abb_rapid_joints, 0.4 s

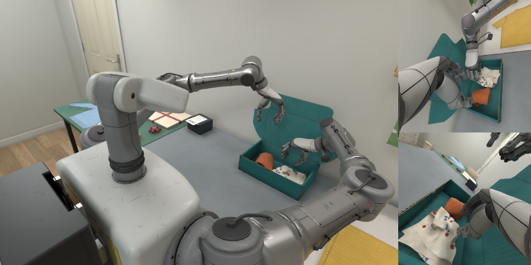R joints 78 38 -66 57 130 -62 -71, 773 -84 96, 7 26 -96, -2 97 25, 36, tips 14 24 134, 25 77 135, 7 77 135, -11 77 131. L joints 89 43 -60 90 87 -72 17, 718 29 281, -4 5 -100, -64 76 7, 52, tips 13 -17 134, 25 -85 135, 7 -85 135, -11 -86 131. Torso joints 640. Base. Camera -110 -346 724, 63 59 -51, 69 -73 1
T_ROB_R: MoveAbsJ [78.2,38.3,-66.3,57.3,130.0,-62.2,-70.7], vmax, fine, tool0;
T_ROB_R: g_MoveTo 36.2;
T_ROB_R: Set_thumb [14.3,24.5,134.2];
T_ROB_R: Set_index [25.0,76.7,135.2];
T_ROB_R: Set_middle [6.8,77.0,135.1];
T_ROB_R: Set_ring [-11.3,77.2,130.9];
T_ROB_L: MoveAbsJ [89.4,42.7,-60.2,89.6,87.1,-72.0,16.8], vmax, fine, tool0;
T_ROB_L: g_MoveTo 51.7;
T_ROB_L: Set_thumb [13.1,-16.8,133.9];
T_ROB_L: Set_index [24.9,-84.9,135.3];
T_ROB_L: Set_middle [6.6,-84.6,135.0];
T_ROB_L: Set_ring [-11.1,-85.6,131.0];
Set_torso [639.8];
Set_base [0.0,0.0,0.0];

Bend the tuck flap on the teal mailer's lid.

T_ROB_R: MoveAbsJ [72.2,37.0,-59.0,52.6,135.8,-66.2,-76.8], vmax, fine, tool0;
T_ROB_R: Set_thumb [13.8,24.6,134.2];
T_ROB_R: Set_index [24.8,76.3,135.3];
T_ROB_R: Set_middle [6.3,77.5,135.7];
T_ROB_L: MoveAbsJ [97.1,37.4,-64.7,84.0,69.8,-74.1,47.6], vmax, fine, tool0;
T_ROB_L: g_MoveTo 51.8;
T_ROB_L: Set_thumb [12.9,-17.0,133.8];
T_ROB_L: Set_index [24.6,-85.0,134.9];
T_ROB_L: Set_middle [6.4,-85.4,134.9];
Set_base [0.1,0.0,0.0];
